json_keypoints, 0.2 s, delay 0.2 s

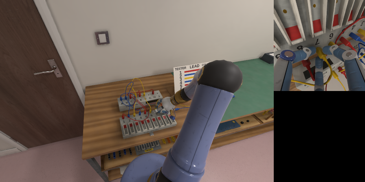R 470 -131 852, 34 45 -82, 49 66 57, 18, tips 0 -17 146, 15 8 146, -15 8 146. Base. Head -15 44. Camera 20 129 1508, 70 -19 -69, -26 -97 0
{"arm": {"points": [428.8, -185.3, 950.9, 460.6, -143.7, 841.3, 479.2, -118.7, 862.7], "thumb": [0.0, -16.8, 146.0], "index": [15.3, 7.7, 145.7], "middle": [-14.9, 7.8, 145.8]}, "base": [0.0, 0.0, 0.000], "head": [-0.263, 0.765]}

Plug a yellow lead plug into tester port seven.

{"arm": {"points": [427.2, -187.6, 959.8, 456.5, -149.4, 847.3, 480.1, -117.7, 874.4], "thumb": [0.0, -21.9, 147.1], "index": [18.5, 10.9, 147.0], "middle": [-19.2, 10.8, 147.0]}, "base": [-0.1, -0.2, 0.000]}
